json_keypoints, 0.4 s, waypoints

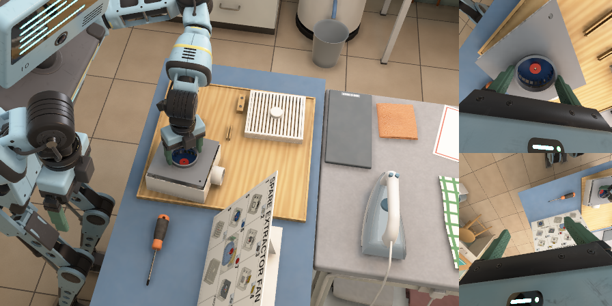R 329 -375 529, 0 0 -100, 0 100 0, 110. L 405 74 103, 0 1 -100, 75 66 0, 81. Base. Camera 686 -894 1434, -9 60 -80, 98 21 4
{"right": {"points": [329.2, -374.8, 649.0, 329.5, -439.9, 529.1, 329.5, -309.9, 529.0]}, "left": {"points": [405.0, 72.8, 222.5, 442.7, 107.0, 102.7, 366.9, 40.4, 102.3]}, "base": [0.0, 0.0, 0.000]}

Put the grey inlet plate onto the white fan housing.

{"right": {"points": [329.6, -374.7, 649.4, 329.8, -439.8, 529.4, 329.8, -309.8, 529.3]}, "left": {"points": [405.2, 72.5, 206.6, 439.1, 104.5, 86.9, 370.7, 43.0, 86.4]}, "base": [0.1, 0.2, 0.000]}
